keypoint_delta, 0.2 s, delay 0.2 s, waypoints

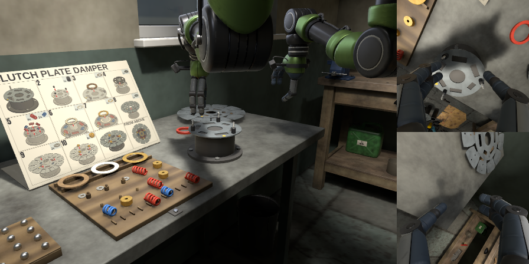R 284 199 1040, -16 79 59, -20 -61 76, 60, tips 0 -39 145, 12 38 146, -12 38 146. L 3 218 889, -1 100 -5, 18 5 98, 77, tips 0 48 146, 12 -47 147, -12 -46 147. Base. Camera 347, 0 32 95, 100 1 0

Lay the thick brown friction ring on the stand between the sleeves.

R500500499500503498498496505t500500499i500500500m500500500 L443503453488499506513500495t500502500i500500499m500497500 B499499500
